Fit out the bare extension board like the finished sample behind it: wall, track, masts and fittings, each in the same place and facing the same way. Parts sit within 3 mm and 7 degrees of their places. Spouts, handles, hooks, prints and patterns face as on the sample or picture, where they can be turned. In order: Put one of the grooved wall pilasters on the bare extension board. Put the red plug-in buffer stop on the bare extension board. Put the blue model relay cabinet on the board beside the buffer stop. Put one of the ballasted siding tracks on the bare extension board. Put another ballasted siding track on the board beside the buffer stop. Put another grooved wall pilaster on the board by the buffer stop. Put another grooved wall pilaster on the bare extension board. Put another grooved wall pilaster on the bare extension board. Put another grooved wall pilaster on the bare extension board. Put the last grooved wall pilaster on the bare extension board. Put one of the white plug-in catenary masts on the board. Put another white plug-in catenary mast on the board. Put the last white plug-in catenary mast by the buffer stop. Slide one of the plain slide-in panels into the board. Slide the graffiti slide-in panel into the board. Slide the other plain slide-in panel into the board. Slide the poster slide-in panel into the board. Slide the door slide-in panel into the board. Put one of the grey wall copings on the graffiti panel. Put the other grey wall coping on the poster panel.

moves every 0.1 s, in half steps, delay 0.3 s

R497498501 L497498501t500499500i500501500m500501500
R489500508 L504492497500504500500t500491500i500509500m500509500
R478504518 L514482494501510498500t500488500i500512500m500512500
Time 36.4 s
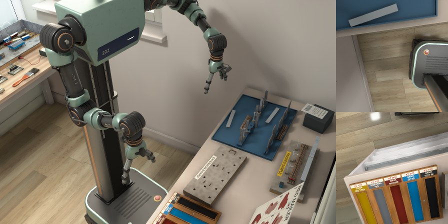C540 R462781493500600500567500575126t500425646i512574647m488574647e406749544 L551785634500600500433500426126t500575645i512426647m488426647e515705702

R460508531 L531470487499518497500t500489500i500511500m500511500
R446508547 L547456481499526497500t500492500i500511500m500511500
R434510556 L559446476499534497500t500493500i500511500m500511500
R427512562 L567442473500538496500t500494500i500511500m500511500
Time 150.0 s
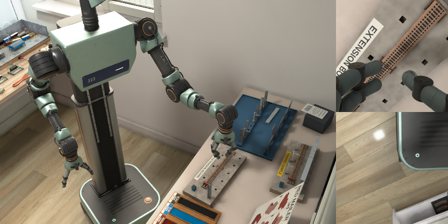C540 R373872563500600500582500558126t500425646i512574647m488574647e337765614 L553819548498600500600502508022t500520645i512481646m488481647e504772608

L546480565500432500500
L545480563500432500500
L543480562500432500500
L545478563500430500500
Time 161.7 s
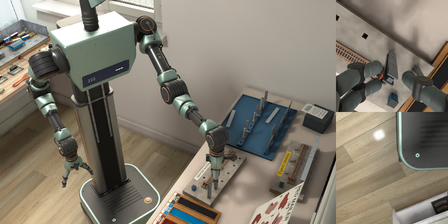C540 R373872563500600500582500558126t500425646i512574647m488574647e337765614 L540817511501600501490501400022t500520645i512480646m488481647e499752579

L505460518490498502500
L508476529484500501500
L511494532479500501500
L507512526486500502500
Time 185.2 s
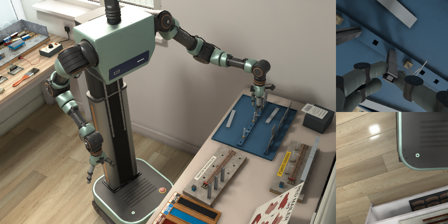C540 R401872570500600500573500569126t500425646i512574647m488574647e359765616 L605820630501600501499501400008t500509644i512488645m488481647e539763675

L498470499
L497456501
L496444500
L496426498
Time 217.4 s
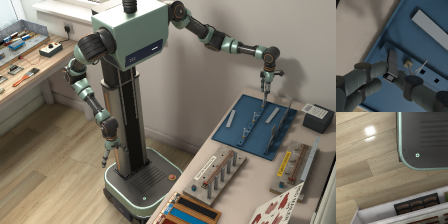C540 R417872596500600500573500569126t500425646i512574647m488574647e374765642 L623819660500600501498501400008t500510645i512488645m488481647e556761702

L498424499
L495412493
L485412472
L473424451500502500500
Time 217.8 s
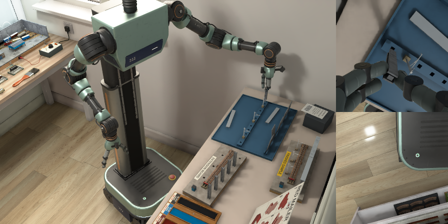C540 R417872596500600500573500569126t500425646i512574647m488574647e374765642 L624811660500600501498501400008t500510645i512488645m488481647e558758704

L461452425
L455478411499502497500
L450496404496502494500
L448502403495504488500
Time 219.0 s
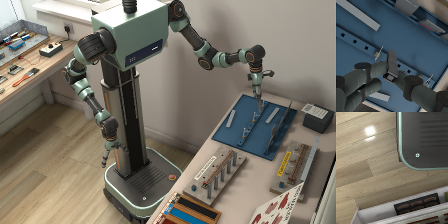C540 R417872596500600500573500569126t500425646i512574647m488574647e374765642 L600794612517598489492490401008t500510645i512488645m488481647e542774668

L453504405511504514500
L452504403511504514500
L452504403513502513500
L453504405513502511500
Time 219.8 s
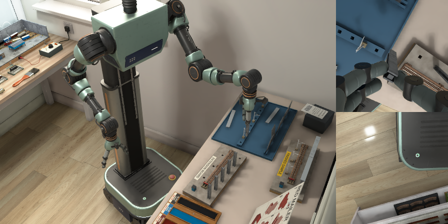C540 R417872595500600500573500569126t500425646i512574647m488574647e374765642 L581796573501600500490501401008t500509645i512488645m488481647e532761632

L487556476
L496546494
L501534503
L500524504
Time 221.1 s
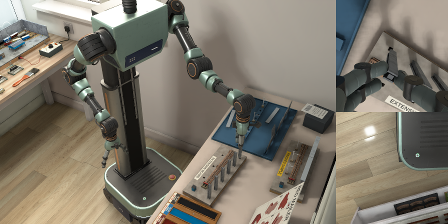C540 R417872596500600500573500569126t500425646i512574647m488574647e374765642 L572813556500600501488501401008t500509645i512488645m488481647e530752623

hold
L499500502501502498500
L498502504501504498500
L498504504501504498500
L498504504501504498500
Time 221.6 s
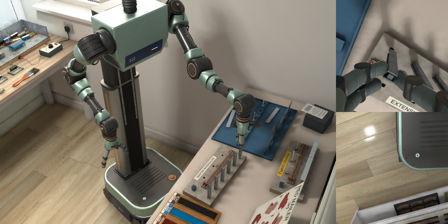C540 R417872595500600500573500569126t500425646i512574647m488574647e374765642 L573813556501600501487501401008t500509645i512488645m488481647e530752623

hold
hold
hold
L497500501
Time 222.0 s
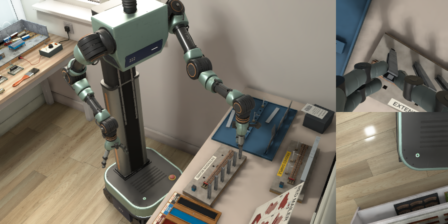C540 R417872596500600500573500569126t500425646i512574647m488574647e374765642 L573814556502600502485502401008t500509645i512488645m488481647e529752623

L499504502500502500500
L499504502
L499504502
L499506502
L499508502
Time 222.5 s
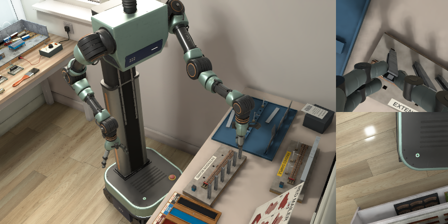C540 R417872596500600500573500569126t500425646i512574647m488574647e374765642 L572815556502600502484502401008t500509645i512488645m488481647e529752623

hold
hold
hold
L500498504
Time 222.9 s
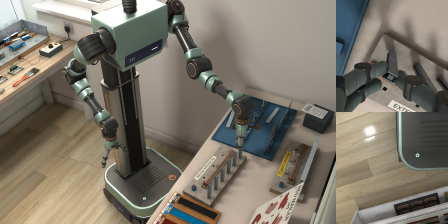C540 R417872596500600500573500569126t500425646i512574647m488574647e374765642 L572816556502600502484502401008t500509645i512488645m488481647e530752622

L500492504
L499486502
L499482502
L499478502
L498482504
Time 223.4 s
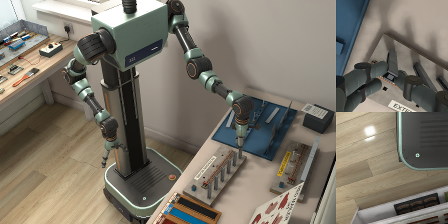C540 R417872595500600500573500569126t500425646i512574647m488574647e374765642 L572816556502600502484502401008t500509645i512488645m488481647e529752623

hold
L499496502
hold
hold
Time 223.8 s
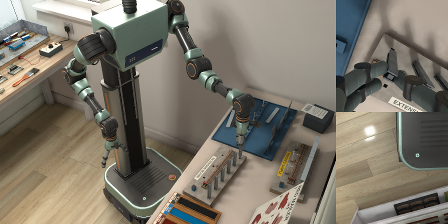C540 R417872596500600500573500569126t500425646i512574647m488574647e374765642 L573812556502600502484502401008t500509645i512488645m488481647e529752623

hold
L499502502
L499506502499498502500
L499506502
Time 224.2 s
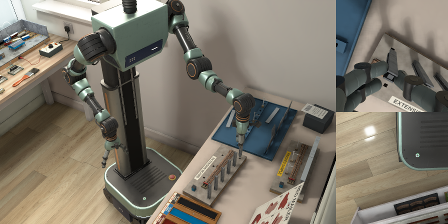C540 R417872595500600500573500569126t500425646i512574647m488574647e374765642 L573812556502600502484502401008t500509645i512488645m488481647e529752623

L501506503
hold
hold
hold
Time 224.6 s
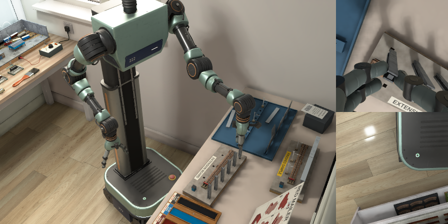C540 R417872596500600500573500569126t500425646i512574647m488574647e374765642 L572813556501600502485502401008t500509645i512488645m488481647e530752623

L499500502
L499502502
L499504502
L501504503
L501506503
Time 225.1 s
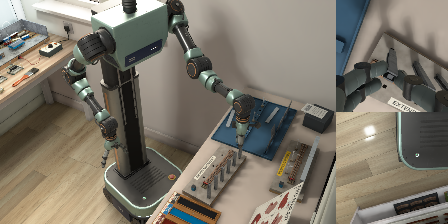C540 R417872596500600500573500569126t500425646i512574647m488574647e374765642 L573814556501600502485502401008t500509645i512488645m488481647e530752623

L499506502
hold
hold
hold
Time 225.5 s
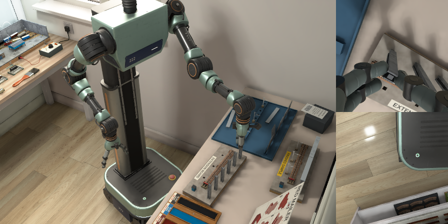C540 R417872596500600500573500569126t500425646i512574647m488574647e374765642 L573815556501600502485502401008t500509645i512488645m488481647e530752623

Lt500503499i500497499
hold
Lt500503499
Lt500504499i500497499
L499498502t500505500i500496500
Lt500507502i500495502
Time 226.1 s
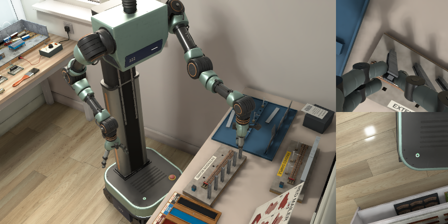C540 R417872596500600500573500569126t500425646i512574647m488574647e374765642 L573816556501600502485502401010t500511644i512486644m488481647e530751623

Lt500506502i500497502
hold
Li500499501
hold
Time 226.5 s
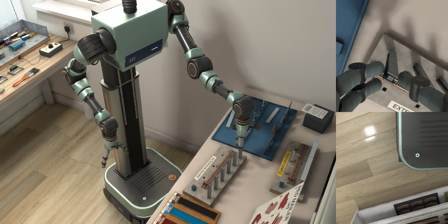C540 R417872595500600500573500569126t500425646i512574647m488574647e374765642 L573816556501600502485502401018t500517644i512482644m488481647e530752623

hold
L499484502i500501500
L501468503499500502500
L502460510495500502500
L505460518490500502500
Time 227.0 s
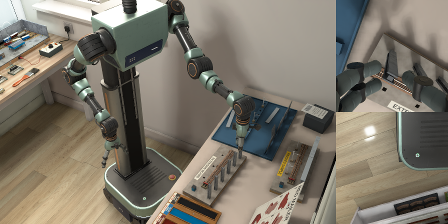C540 R417872596500600500573500569126t500425646i512574647m488574647e374765642 L573815556501600502485502401023t500520645i512480646m488481647e530752623

L509478527483500503500
L511496532480500504500
L507514526485500504500
L505520513
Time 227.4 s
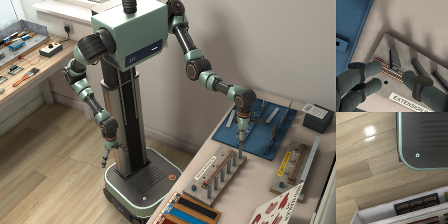C540 R417872595500600500573500569126t500425646i512574647m488574647e374765642 L574808559500600494485494401022t500520645i512481646m488481647e529758627

L501518503
L499514502
L499514502
L498518504
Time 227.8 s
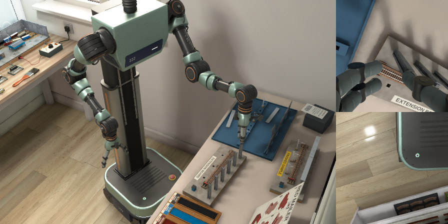C540 R417872596500600500573500569126t500425646i512574647m488574647e374765642 L575811562498599487485487402022t500520645i512481646m488481647e528763632

L498520504t500500501
L498522504
L498518504
hold
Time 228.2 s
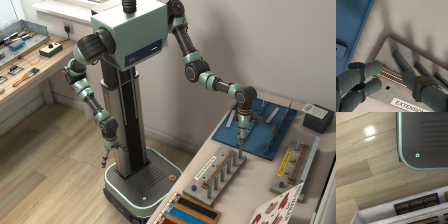C540 R417872596500600500573500569126t500425646i512574647m488574647e374765642 L575813562498599486485486402022t500520645i512481646m488481647e528763632

L500506504
L500494504t500502502
L499478502
L497462501
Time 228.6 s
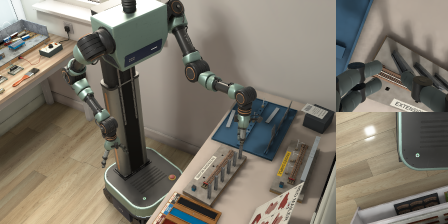C540 R417872596500600500573500569126t500425646i512574647m488574647e374765642 L575813562498599486485486402021t500519645i512481646m488481647e528763632

L497456501t500500499
L498462504t500499499
L498476504
hold
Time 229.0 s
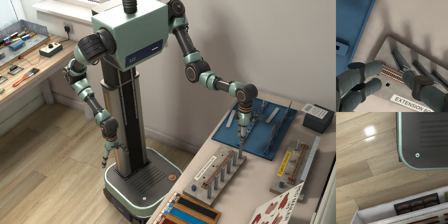C540 R417872595500600500573500569126t500425646i512574647m488574647e374765642 L575807562498599487485487402023t500521646i512481646m488481647e528762631

hold
hold
L505498512499514497500t500501500i500499500m500499500
L509500522499530497500
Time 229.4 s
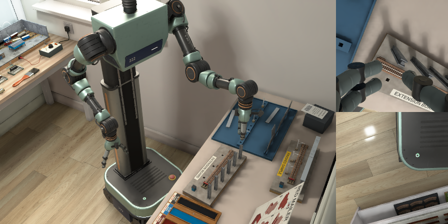C540 R417872596500600500573500569126t500425646i512574647m488574647e374765642 L575805562498599487485487402022t500520646i512481646m488481647e528762631

L513502531500542496500
L516504535498548495500
L520504541498558495500
L522504545499564493500
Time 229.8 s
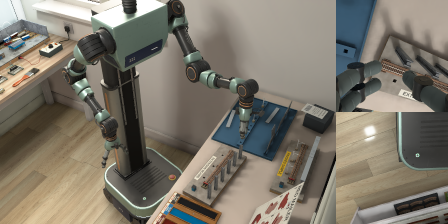C540 R417872596500600500573500569126t500425646i512574647m488574647e374765642 L577805566498599488467488406024t500521646i512480646m488480647e529763633

L523504547499568493500
L522504549499568493500
L522504549499568493500
L522506549499570493500
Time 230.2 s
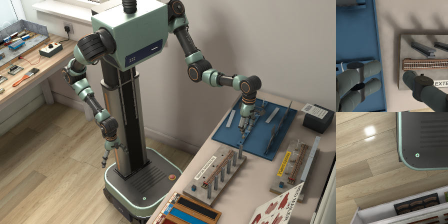C540 R417872596500600500573500569126t500425646i512574647m488574647e374765642 L581806573497599488433489426024t500521646i512480646m488480647e532766638

L523504547496570494500
L522504549496570494500
L523504547497568492500
L522504546499568493500
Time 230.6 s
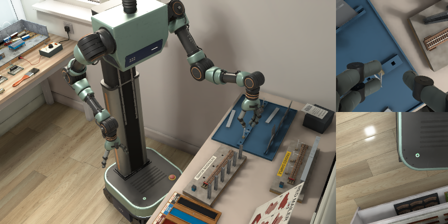C540 R417872596500600500573500569126t500425646i512574647m488574647e374765642 L586807583496599489405493468024t500521646i512480646m488480647e535769645

L522504546498568495500
L522504546496568494500
L522504549496568494500
L521504548496568494500
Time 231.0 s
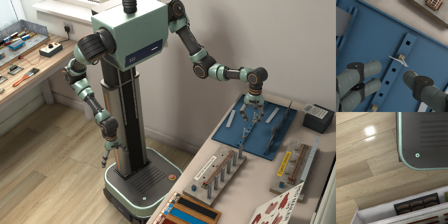C540 R417872596500600500573500569126t500425646i512574647m488574647e374765642 L591809593495599489402497519024t500521646i512480646m488480647e539771653

L522504546496568494500
L523504547497568492500
L523504547496568494500
L522504546496568494500
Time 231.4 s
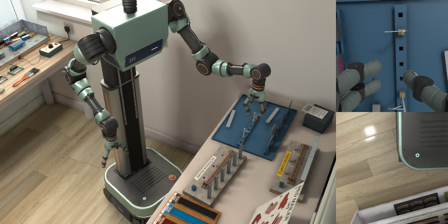C540 R417872596500600500573500569126t500425646i512574647m488574647e374765642 L596810604494599489423502564024t500521646i512480646m488480647e543771662

L521504548496570494500
L519504547496568494500
L522504546496568494500
L523504547496568494500
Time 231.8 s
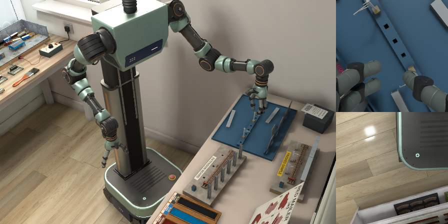C540 R417872596500600500573500569126t500425646i512574647m488574647e374765642 L602811615493599490470508595024t500521646i512480646m488480647e548770672

L522504546496568496500
L521504548496568496500
L522504549496570494500
L522504546495570493500
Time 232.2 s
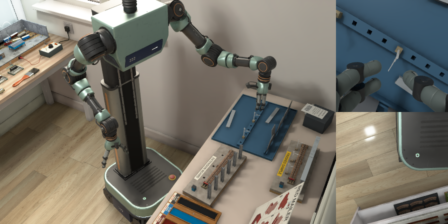C540 R417872596500600500573500569126t500425646i512574647m488574647e374765642 L607813625492599490520511597024t500521646i512480646m488480647e551768680

L522502546494568495500
L521502548496568496500
L522504546496568496500
L521504544494568495500
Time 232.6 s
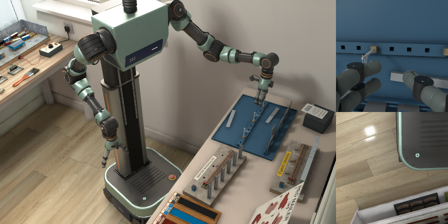C540 R417872596500600500573500569126t500425646i512574647m488574647e374765642 L612814635491599491565513575024t500521646i512480646m488480647e554766688

L522504546494568495500
L520502546494568495500
L517502542496560496500
L516502535496552496500
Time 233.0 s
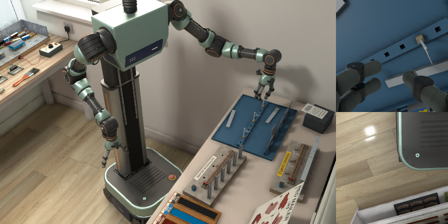C540 R417872596500600500573500569126t500425646i512574647m488574647e374765642 L617815645490599491593512534024t500521646i512480646m488480647e557763693

L513502529497544496500
L510500525497536496500
L503498513498520499500
L500498504
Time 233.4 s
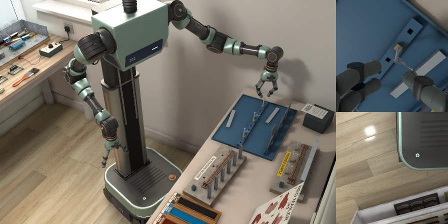C540 R417872596500600500573500569126t500425646i512574647m488574647e374765642 L621816653489599492599510494024t500521646i512480646m488480647e558760697

L498498499
hold
hold
hold
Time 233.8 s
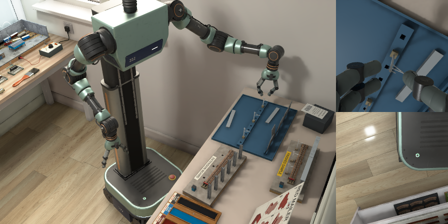C540 R417872596500600500573500569126t500425646i512574647m488574647e374765642 L622817655489599492598510485024t500521646i512480646m488480647e559759697

L496498498
L495498497
hold
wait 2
L500512500498500499500
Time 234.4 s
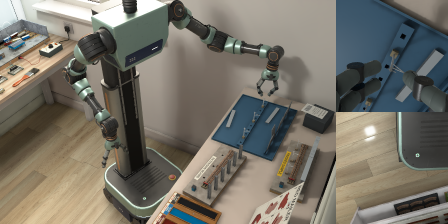C540 R417872596500600500573500569126t500425646i512574647m488574647e374765642 L622817654489599492598510485024t500521646i512480646m488480647e559759697

L500530500498498499500
L498552499
L496564496
L495562493
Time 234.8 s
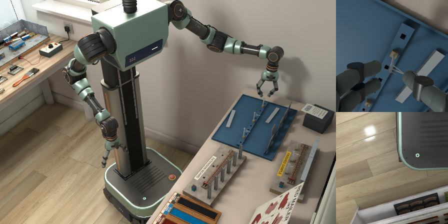C540 R417872596500600500573500569126t500425646i512574647m488574647e374765642 L622819654489599492598510485024t500521646i512480646m488480647e559760697

L493550492
L494538490
L493526492
L494510495
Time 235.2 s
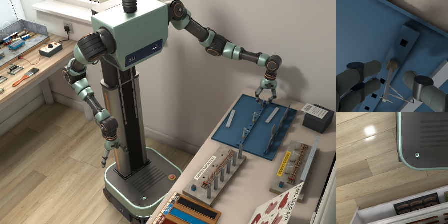C540 R417872596500600500573500569126t500425646i512574647m488574647e374765642 L621833653489599492599510486024t500521646i512480646m488480647e556763691

L496502500
hold
hold
Lt500493499i500506499
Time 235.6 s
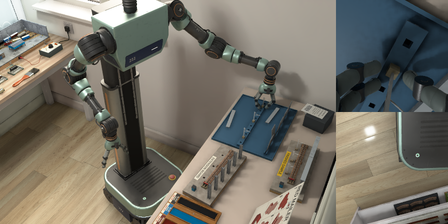C540 R417872596500600500573500569126t500425646i512574647m488574647e374765642 L620837652489599492599509486024t500521646i512480646m488480647e556764689

Li500507498
Lt500493499
Lt500493499i500506498
Lt500494499i500506498
Lt500494499i500506498
Lt500494498i500506498
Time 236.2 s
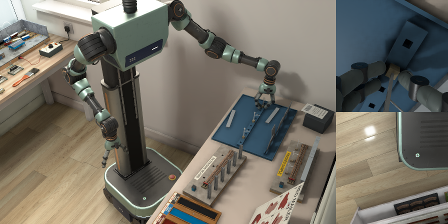C540 R417872596500600500573500569126t500425646i512574647m488574647e374765642 L620837652489599492599509486015t500515645i512486645m488480647e556764689

Lt500494498
hold
hold
hold
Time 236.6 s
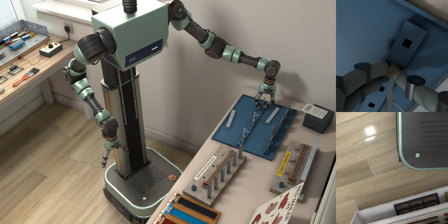C540 R417872596500600500573500569126t500425646i512574647m488574647e374765642 L621837652489599492599509486010t500512645i512489644m488480647e556764689

hold
L497486501
L496474498
L491464487
L484460470500498500500
L473452446500494500500
L466444429500492500500
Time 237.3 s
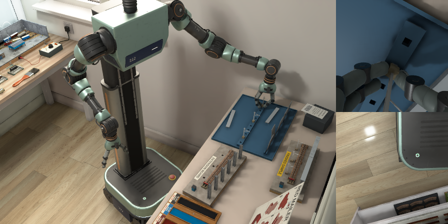C540 R417872596500600500573500569126t500425646i512574647m488574647e374765642 L620835652489599492599510486010t500511645i512489644m488480647e556764690

L460440422500492500500
L459440421500494500500
L460442424500494500500
L463446430499494502500
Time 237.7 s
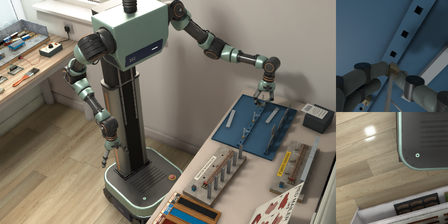C540 R417872596500600500573500569126t500425646i512574647m488574647e374765642 L616825642490599492599509489009t500511645i512489644m488480647e554766689

L474460449499494502500
L483474467
L490486484
hold
